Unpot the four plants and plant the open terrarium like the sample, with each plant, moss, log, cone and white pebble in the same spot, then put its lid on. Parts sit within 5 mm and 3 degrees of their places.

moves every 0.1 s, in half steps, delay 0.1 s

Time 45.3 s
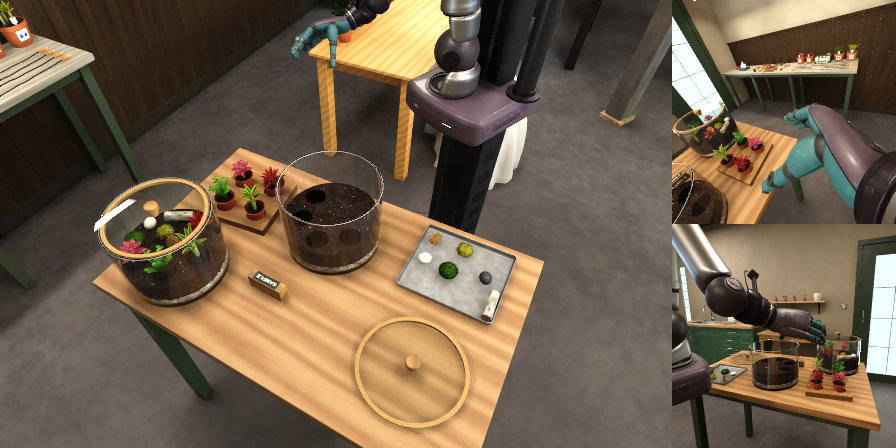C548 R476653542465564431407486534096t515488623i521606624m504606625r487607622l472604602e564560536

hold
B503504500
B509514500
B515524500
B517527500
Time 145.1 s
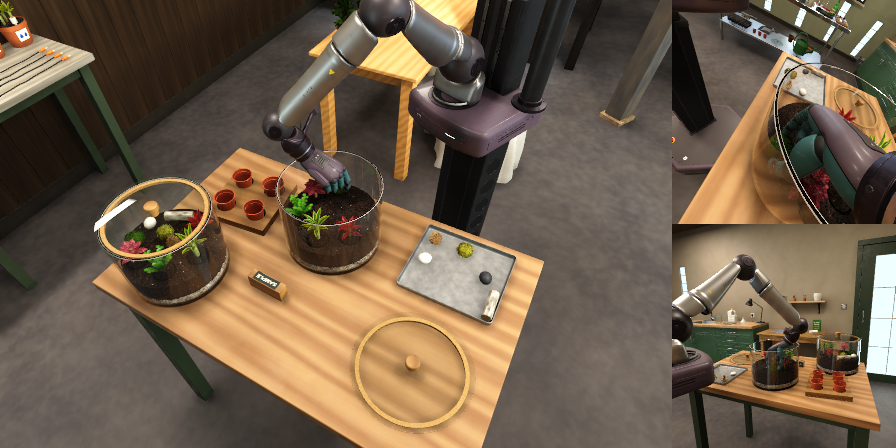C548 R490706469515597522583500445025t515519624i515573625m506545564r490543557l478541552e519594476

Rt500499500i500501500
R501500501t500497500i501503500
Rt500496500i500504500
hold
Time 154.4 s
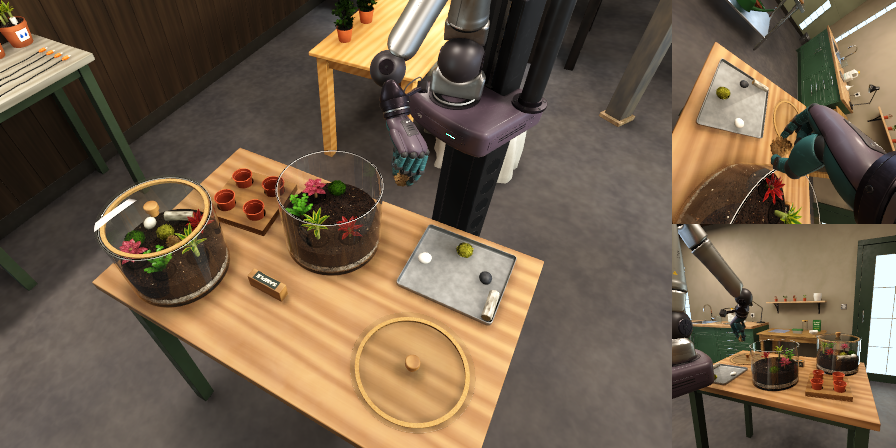C548 R528673442479596482563499423018t515524624i515568625m507545564r490542558l478542552e568560509

R366476511500470500500
R364496510500466500500
R371524511500462500500
R382556511500460500500
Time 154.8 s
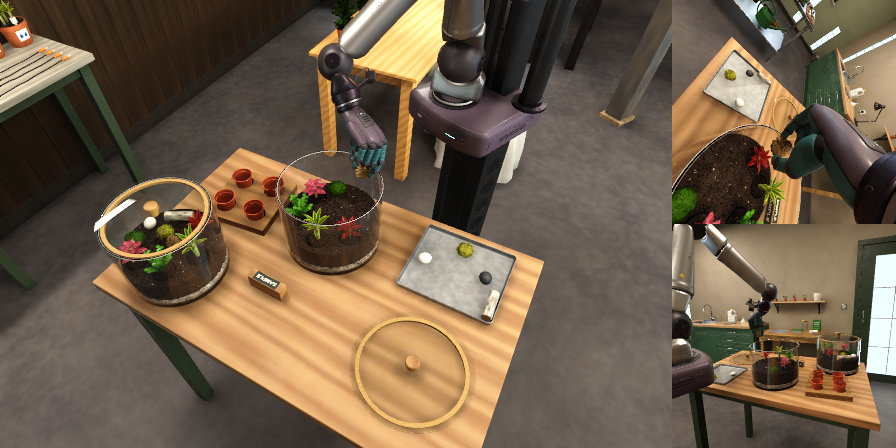C548 R505669443483596479577500436018t514523624i515568625m507545564r490542557l478542552e557564497

R405586509500460500500
R432610508500462500500
R459620504499466501500
R479618504499474501500
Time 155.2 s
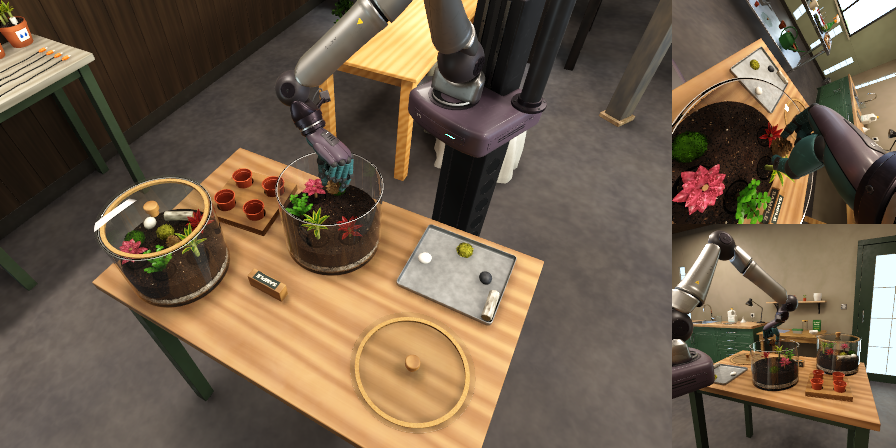C548 R489684444488596476590500455018t514523624i515568625m507545564r490542557l478542552e537577482

R491602503499482501500
R499580504
R503550503
R503526503
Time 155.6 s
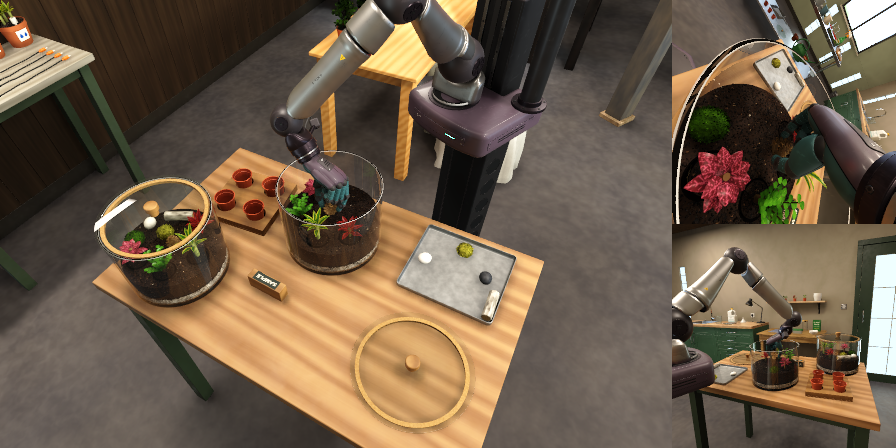C548 R487701445491596475594500465018t514523624i515568625m507545564r490542557l478542552e526588475

hold
hold
R500498503
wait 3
R501508501
R500518503
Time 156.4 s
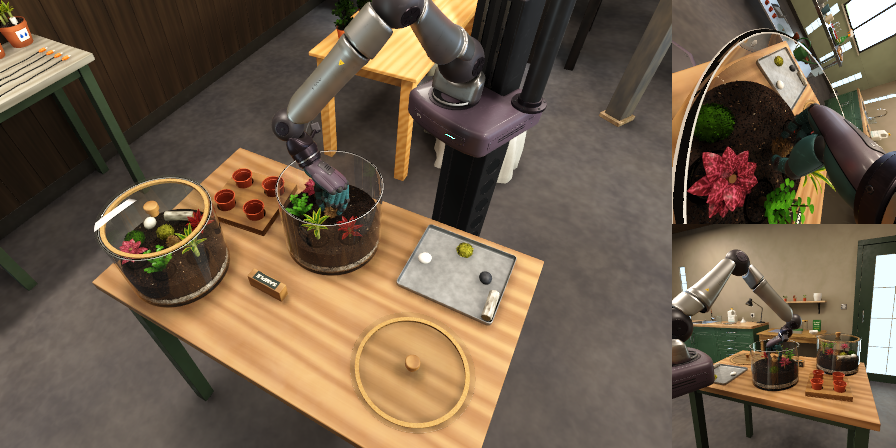C548 R487703445490596475594500465018t514523624i515568625m507545564r490542557l478542552e525590475

R500524503
R500522503t500505499i501495499
Rt500502500i500498500
R501506501t500499500i500501500
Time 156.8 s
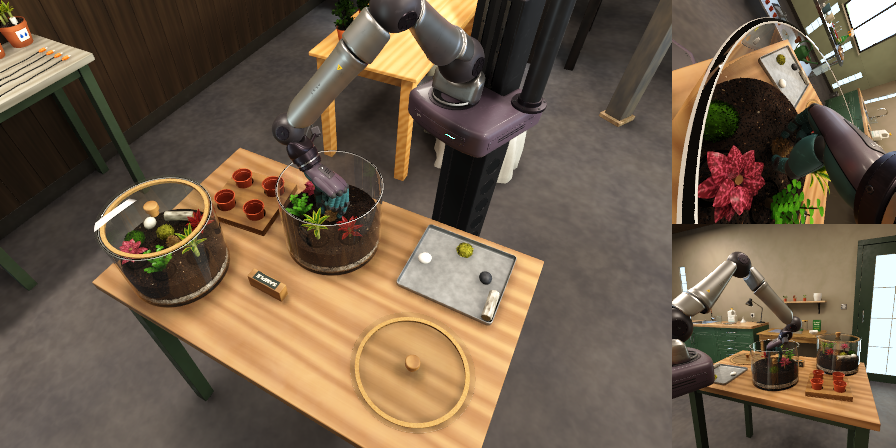C548 R487707445491596475594500465018t514523624i515568625m507545564r490542557l478542552e523592474

Rt500497500i500503500
Rt500496500i500504500
hold
Rt500499500i500503500m500499504r500498502l500500502
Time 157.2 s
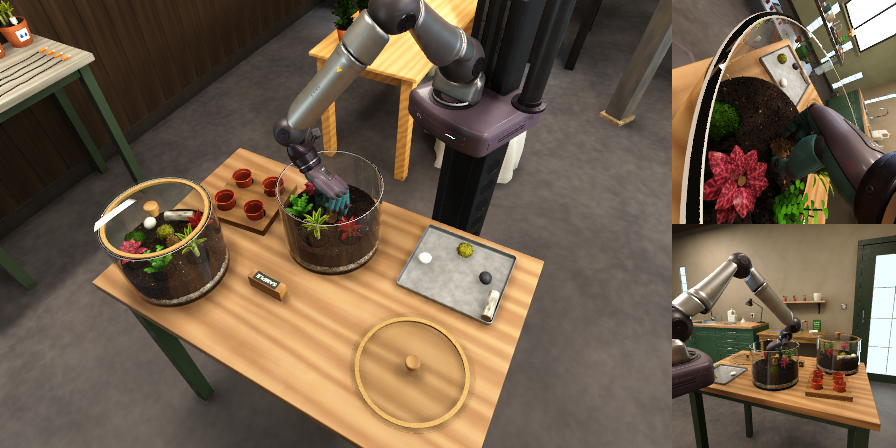C548 R487708445490596475594500465022t514521624i515571626m507545564r490542557l478542552e523592473

Rm500499506r500498504l500500503
Rt501500500m500500506r500498504l501498505
Rm500500505r500500506l500499503
Rm500500504r500500504
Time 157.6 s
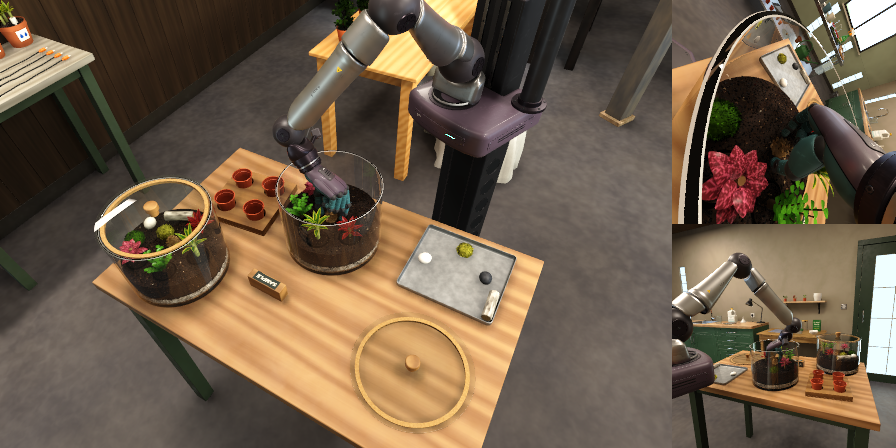C548 R487708445490596475594500465024t514519624i515574626m507544569r490541560l478541555e523592473

Rm500500502l500500502
Rm500500501r500500502
hold
R501496501m500500501l501499501
R500476503
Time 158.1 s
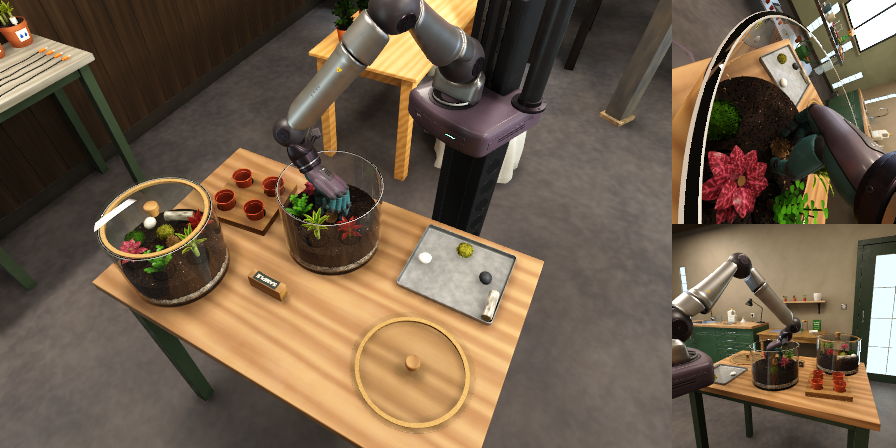C548 R487708445490596475594500465025t515519624i515574626m507544573r490540566l478540559e523592473

R501452501
R503420503501506499500
R507398502501516499500
R514382497501528496500
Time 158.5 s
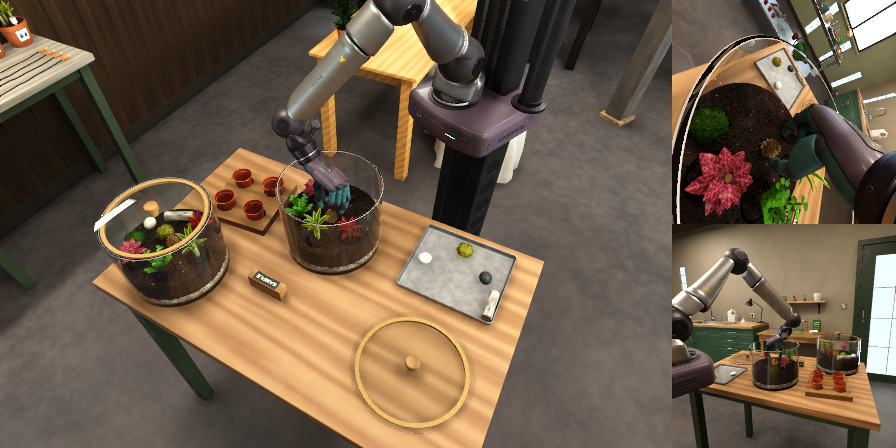C548 R487699445490596475593500463025t515519624i515574626m507544574r490540566l479539559e526589475

R528380492503536494500t500497500i500503500
R545390486504540493500
R562404481504542493500t500497500i500503500
R581426474504544493500
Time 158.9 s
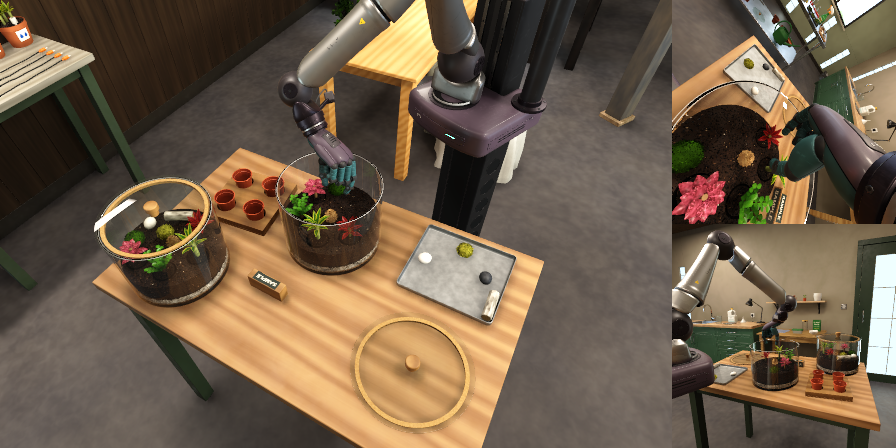C548 R492680443488597479583498445028t515517624i515577626m507544574r490540566l479539559e538576482

R598444469504544493500
R614466465503542494500
R622482462503540494500
R626500461503540494500
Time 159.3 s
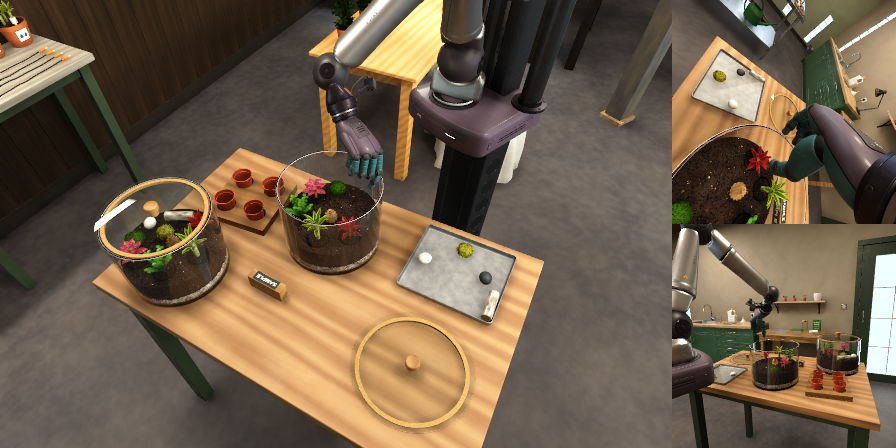C548 R509671437487598485567497425030t515516624i515578626m507544574r490540566l479539559e555566491

R624514461504540493500
R618532463504542493500
R609546466503542494500
R597564470503544494500
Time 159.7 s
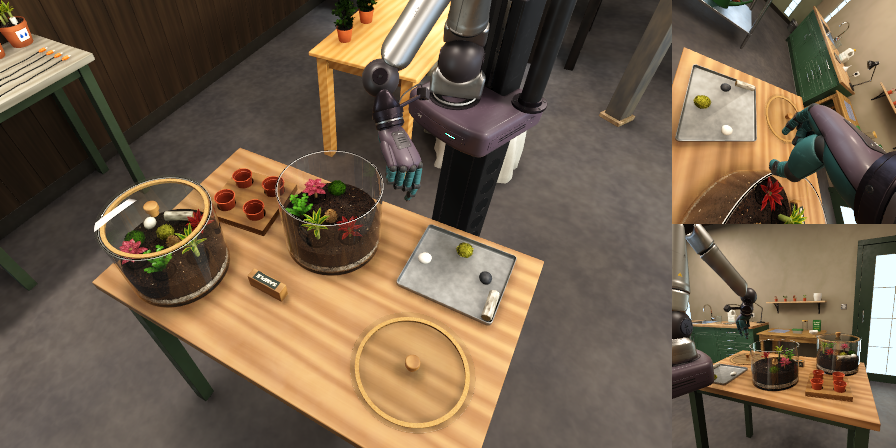C548 R530674430488599490546497412030t515516624i515578626m507544574r490540566l479539559e566562500

R581578474504544496500
R562592481504542496500
R547600488504540496500e505528411
R531606495503536494500e518542387
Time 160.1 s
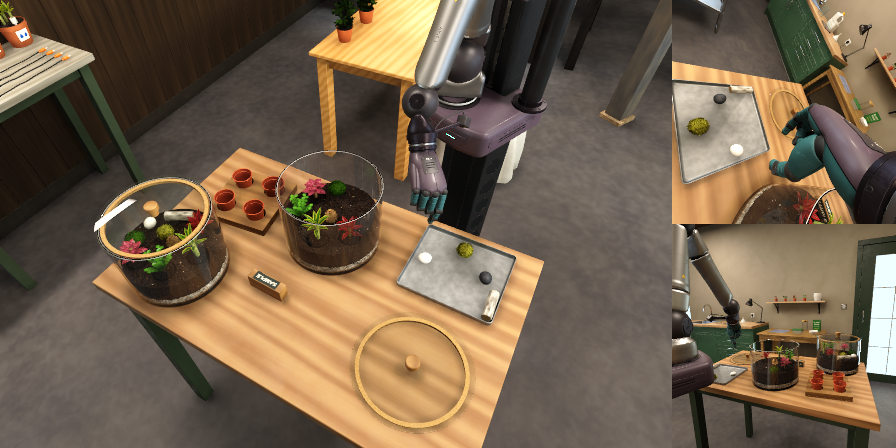C548 R543687426489599496523498403030t515516624i515578626m507544574r490540566l479539559e568563496

R518612499503534494500e533558370
R507608499501526496500e536570370
R500600500500516500500
R497582500
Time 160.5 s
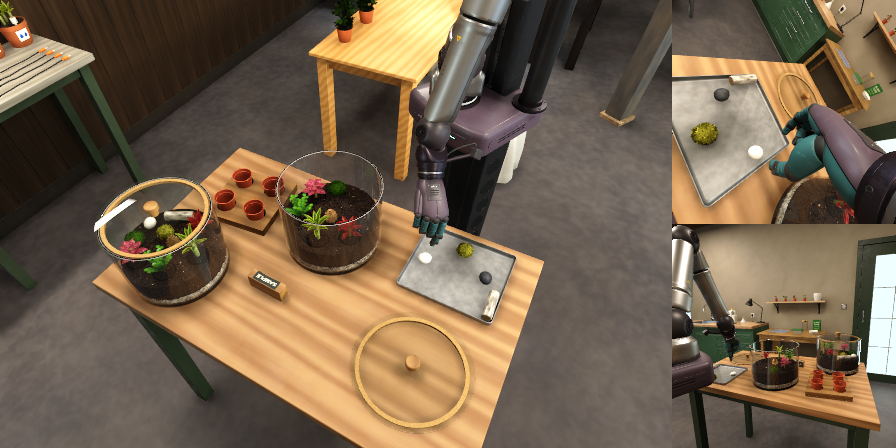C548 R547707425492600500505500400030t515516624i515578626m507544574r490540566l479539559e571572476

R497566503
R499542501
hold
hold
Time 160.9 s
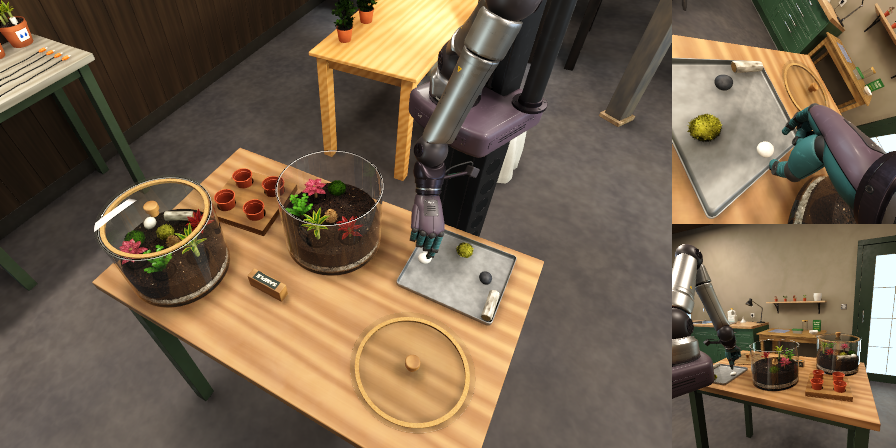C548 R547717425491600500503500400030t515516624i515578626m507544574r490540566l479539559e574582462

hold
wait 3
R501516504
R501532504
R503548503
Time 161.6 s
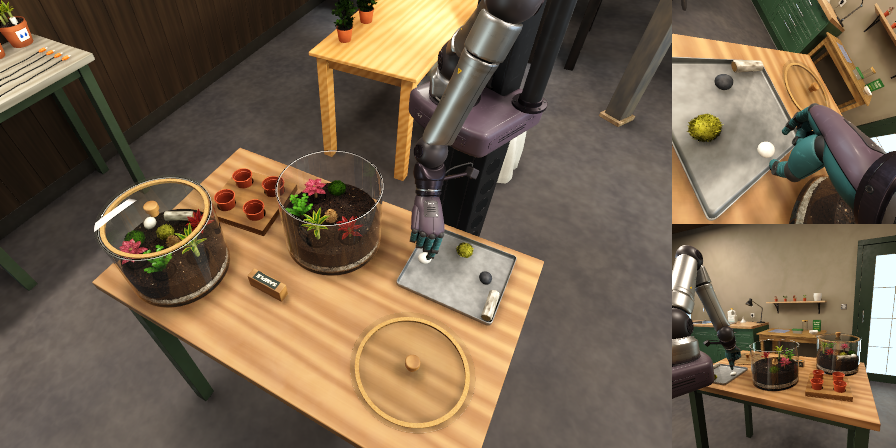C548 R547718425491600499503500400030t515516624i515578626m507544574r490540566l479539559e574584460

R501550501500502500500
R501544501
R500532503
R500518503
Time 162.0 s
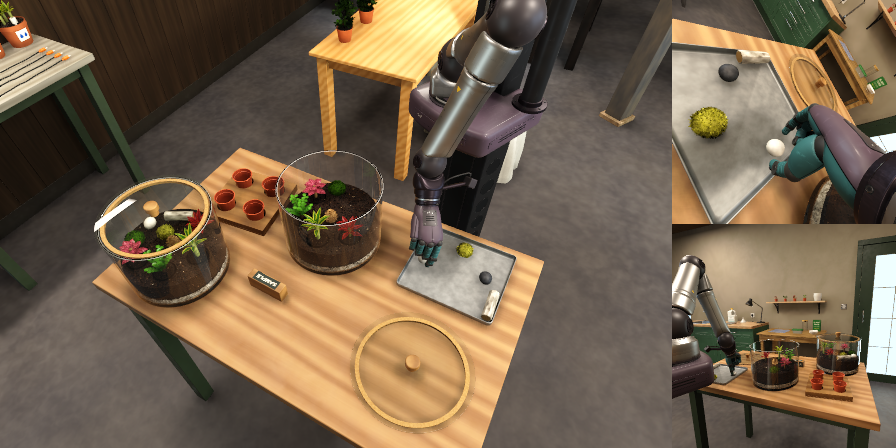C548 R547726425491600500503500400030t515516624i515578626m507544574r490540566l479539559e575592453

R500508503
hold
Rt500506500i500494500
hold
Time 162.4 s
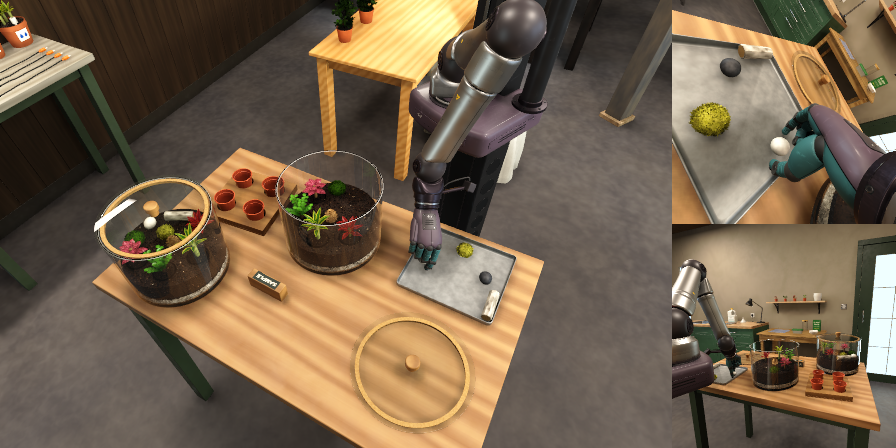C548 R547729425491600500502500400030t515516624i515578626m507544574r490540566l479539559e575594451

Ri500494500
Rt500504500i500494500
Rt500504500i500494500
Ri500494500
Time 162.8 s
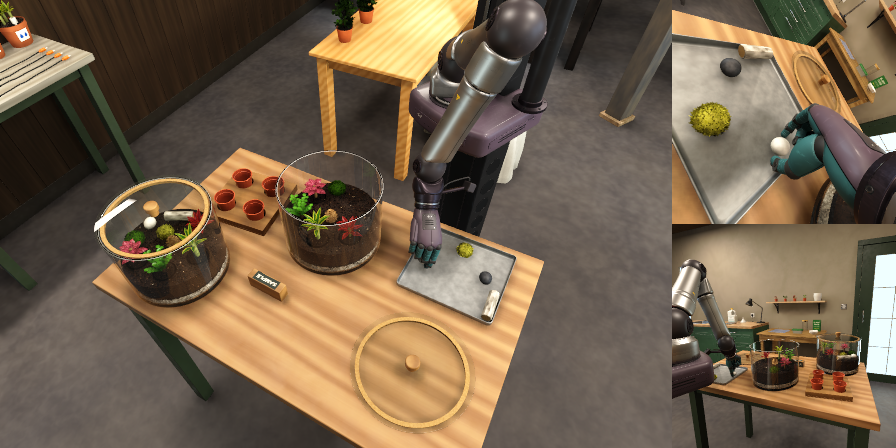C548 R547729425491600500502500400020t515522624i515571626m507544574r490540566l479539559e575594451

Rt500504500i500494500
Rt500502500i500496499
Rt500506499i501494498m500500497r500500497l500500498
hold
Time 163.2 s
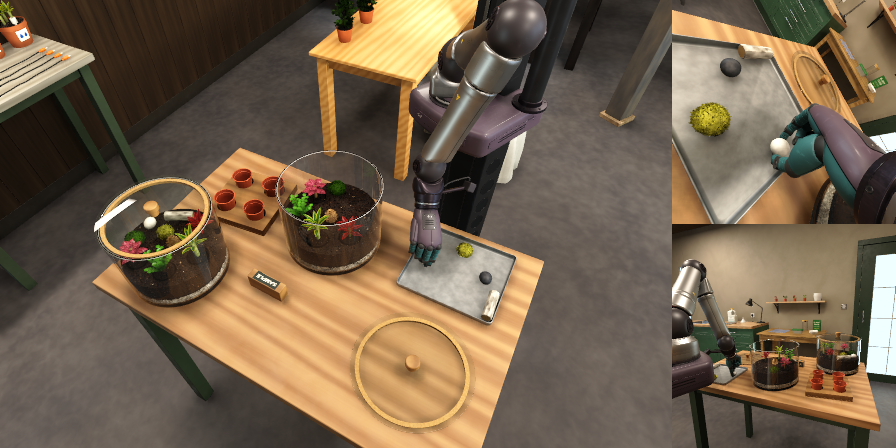C548 R547729425491600500502500400016t515524625i515566626m507544574r490540566l479539559e575594451

R500498503t501508498i501493498m500500497r500500497l501500497
R500490503i501493499m500500497r500500497
R500482503m500500497r500500497l501501498e506484511
R500476503e505478517
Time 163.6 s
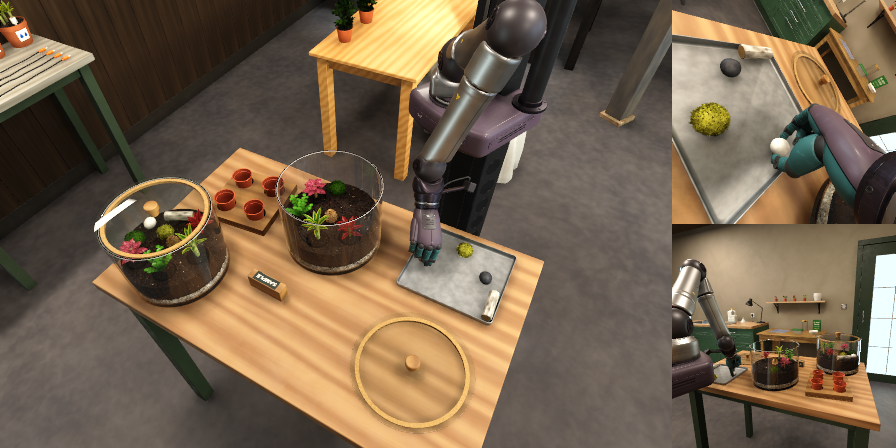C548 R547728425491600500502500400015t515525624i515566626m507544570r490540562l479539556e575594451

R501476501m500500497r500501498l500501498e504480516
Re501484513
R500490503
R500496503
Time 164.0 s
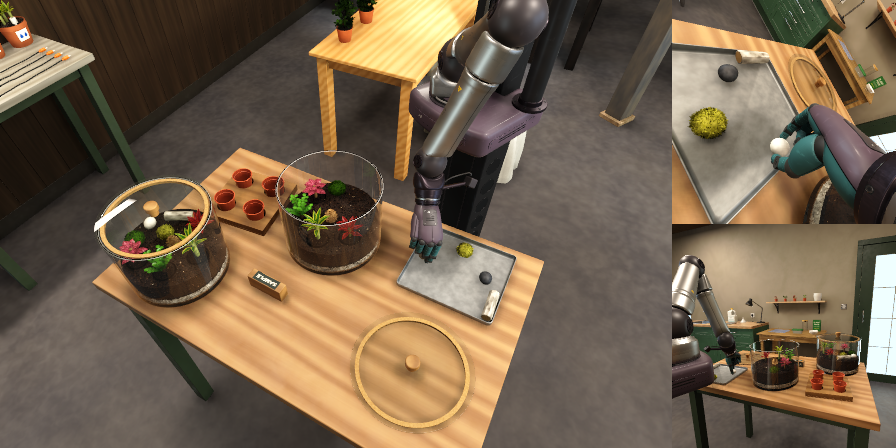C548 R547725425491600500502500400015t515525624i515566626m507544567r490541560l479540554e575591454

hold
hold
R500488503500492500500
R503478503500482500500
R508472500500470500500
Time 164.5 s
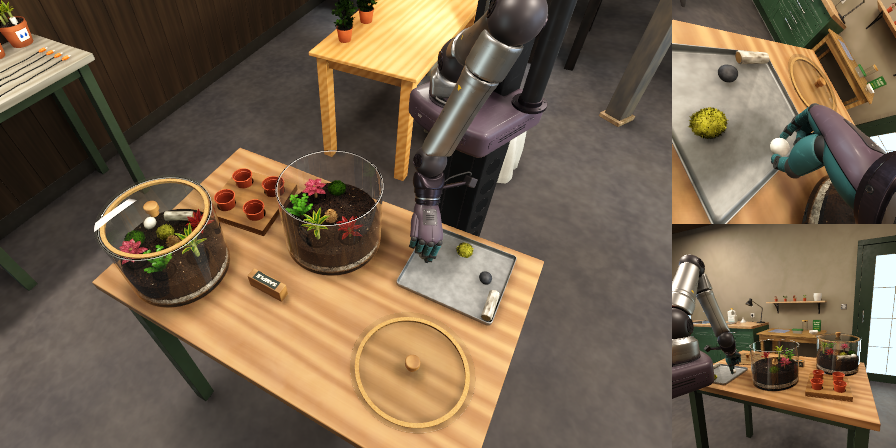C548 R547725425491600500503500400015t515525624i515566626m507544567r490541560l479540554e575590454

R517474497500464500500
R526488492499460499500
R534502489499460499500e493506493
R528518492499468499500
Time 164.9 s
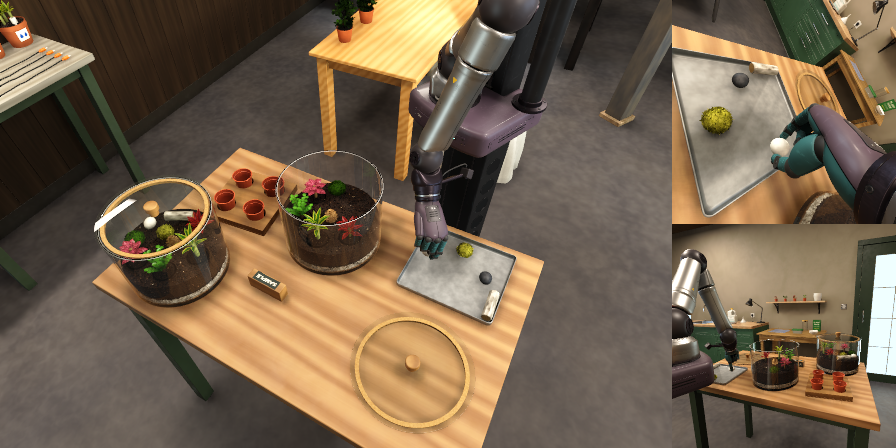C548 R549721424491600498522500402015t515525624i515566626m507544567r490541560l479540554e571586458

R518522496500478500500
R508518500
R501508501
hold
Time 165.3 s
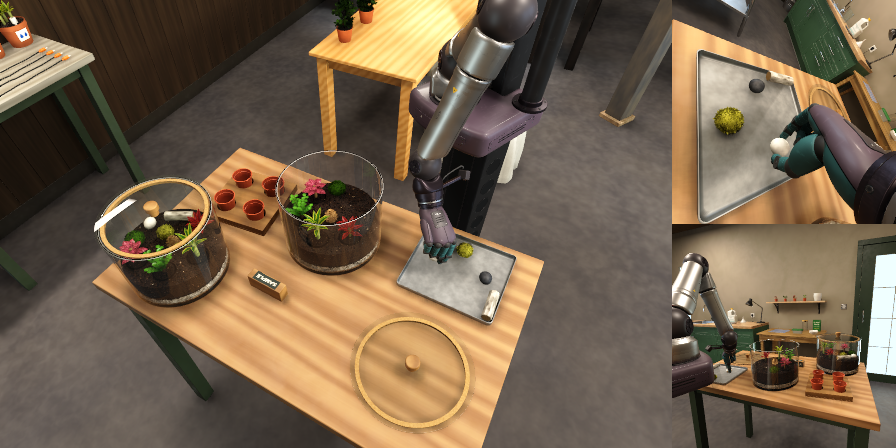C548 R553724423492600497537500407015t515525624i515566626m507544567r490541560l479540554e570589455

hold
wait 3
R500508503
R500518503
R500524503
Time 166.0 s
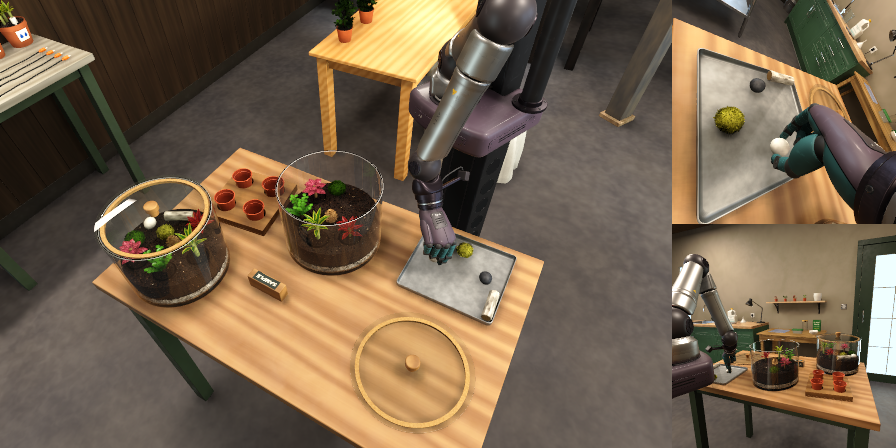C548 R553725422492600497537500407015t515525624i515566626m507544567r490541560l479540554e570590454

R500522503t500505499i500494498r500501499
R500514503t500502500i500498500
Rt500499500i500501500r500499500
Rt500497500i500504500r500499501
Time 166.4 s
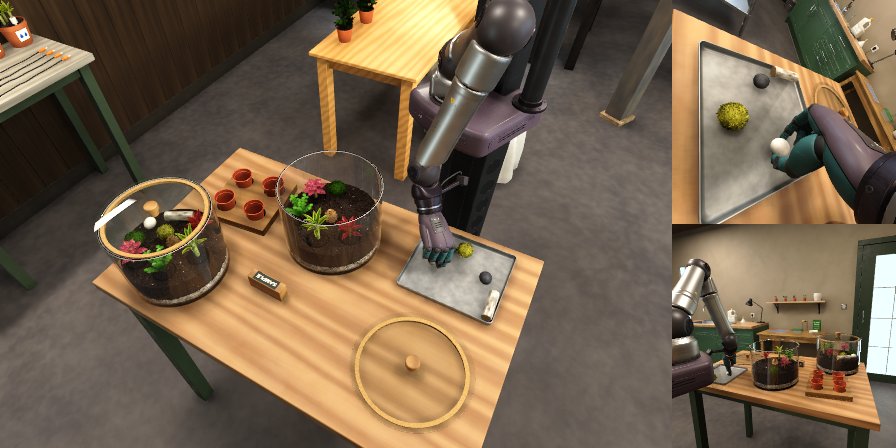C548 R553729423492600497537500407016t515524624i515566626m507544567r490541559l479540554e570593451

R500498503t500495500i500505500
Rt500494500i500508500m500499503r500500502l500500502
Rt500498500i500505500m500499505r500500504
Rm499500506r500500504
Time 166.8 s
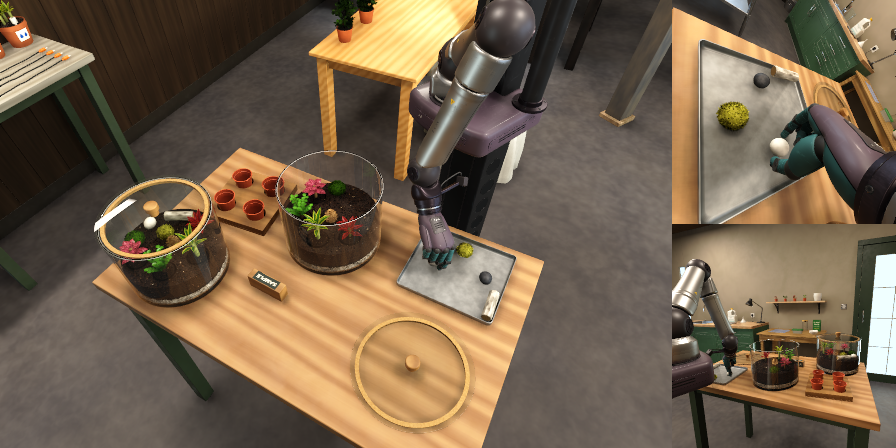C548 R553729422492600497537500407023t515520624i515572626m507544567r490540560l479540554e570594451

Rl500500502
Ri500499500m500500503r500500502
Rr500500502l500500502
Rm500500501
hold
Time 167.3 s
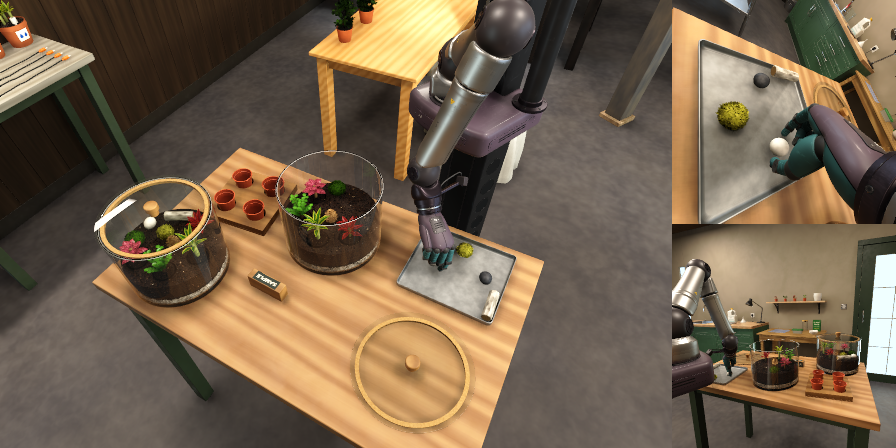C548 R553729423492600497537500407024t515519624i515574626m507543574r490540566l478540558e570594451

Rl500499501
R500496503
R500476503
R500458503500498500500l501500501
R500454500503488497500
R500466503507476493500t500496500i500504500
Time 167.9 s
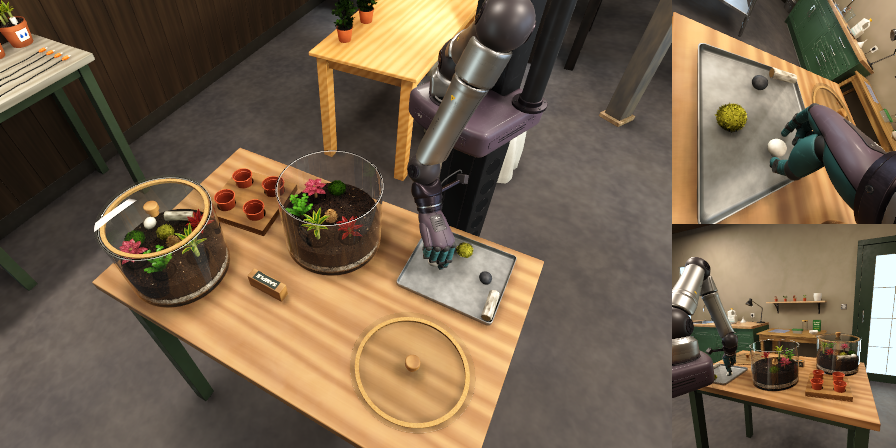C548 R553726422492600497537500407024t515519624i515574626m506543574r490540566l478539559e570591453

R497478500510466490500
R497484500511462489500t500497500e472498505
R497486500513460487500
R499488501513458487500
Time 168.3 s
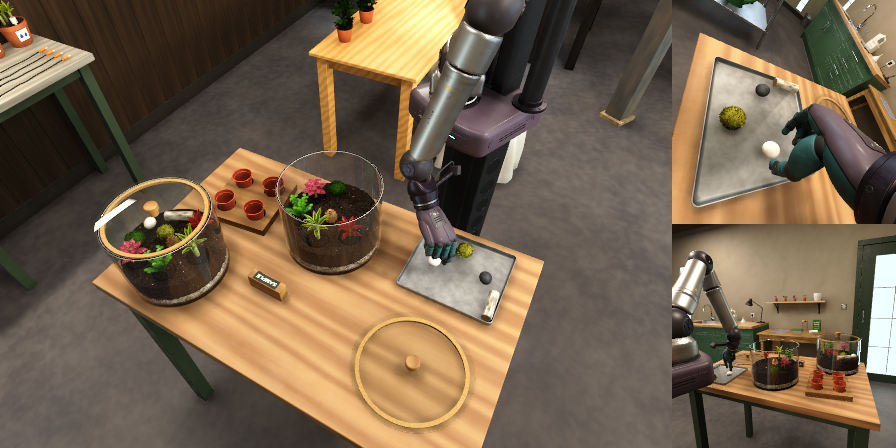C548 R553721422497600500552502415029t515516624i515577626m506543574r490540566l479540560e565587457

R499488501513458487500
R497488503513458487500
R499488501513460487500
R499488501513460490500
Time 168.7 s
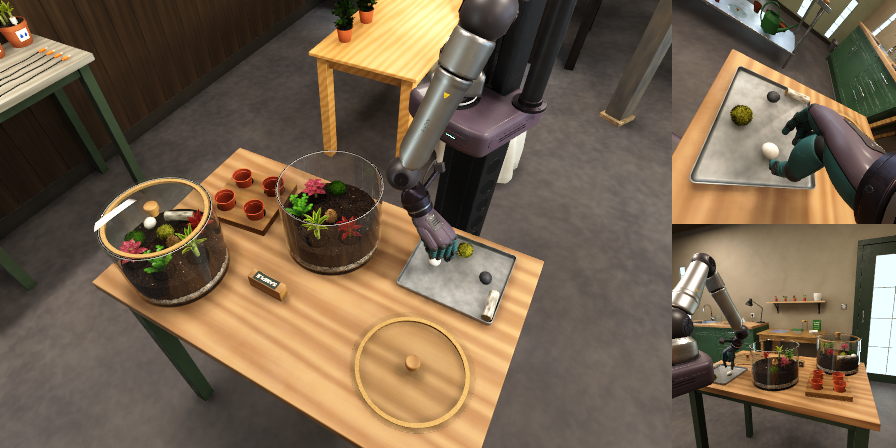C548 R553719422503600508572503430029t515516624i515578626m506543574r490540566l479540560e563589456

R500490503513460490500
R499492501511458489500
R499496501513460487500
R499500501511464489500
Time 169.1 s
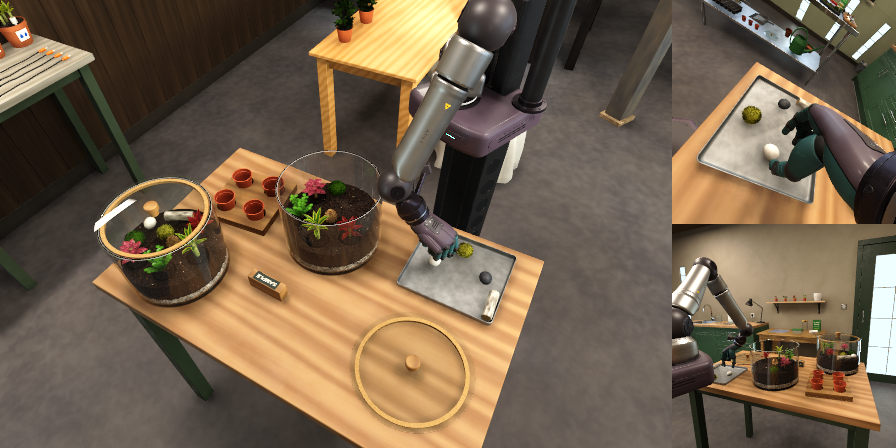C548 R553717422506598516586503450030t515516624i515578626m506543574r490540566l479540560e562593453

R501502501509472492500
R501502501506480494500
hold
hold
